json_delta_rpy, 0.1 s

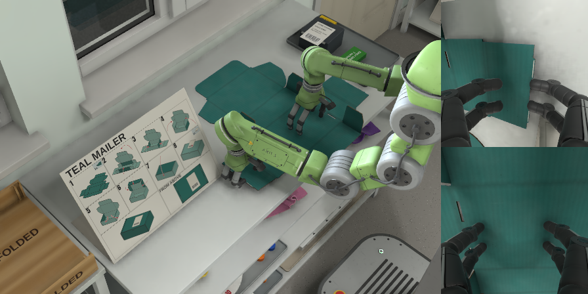R 493 -23 17, 1 0 -100, -1 100 0, 91, tips 19 -54 146, 18 53 146, -18 55 147, -18 -56 147. L 487 271 19, 1 -25 -97, 0 97 -25, 36, tips 18 28 132, 18 -24 131, -18 -24 130, -18 28 132. Base. Camera -204 1071 1370, 46 -46 -76, -71 -70 0

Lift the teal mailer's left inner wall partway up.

{"right": {"grip": 0.74}, "left": {"position": {"x": 0.7, "y": -5.6, "z": 9.2}, "grip": 0.17, "ring": {"ring_x": 0.0, "ring_y": -1.8, "ring_z": -0.8}}}
